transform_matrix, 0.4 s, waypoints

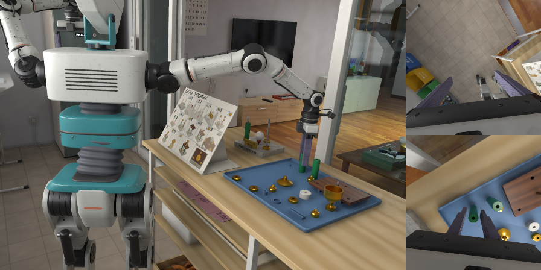R 78 -794 56, 0 0 -100, -99 12 0, 42. L 476 223 382, 0 0 -100, 0 -100 0, 128. Base. Camera -1176 -315 567, 95 -5 -32, -4 -100 5
right matrix: -0.117 -0.993 0.003 0.078 -0.993 0.117 -0.005 -0.794 0.004 -0.003 -1.000 0.056; gripper: 0.042
left matrix: 1.000 0.001 0.000 0.476 0.001 -1.000 -0.001 0.223 0.000 0.001 -1.000 0.382; gripper: 0.128
base: 0.000 0.000 0.000

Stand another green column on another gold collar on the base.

right matrix: -0.118 -0.993 0.003 0.078 -0.993 0.118 -0.005 -0.794 0.004 -0.004 -1.000 0.056; gripper: 0.018
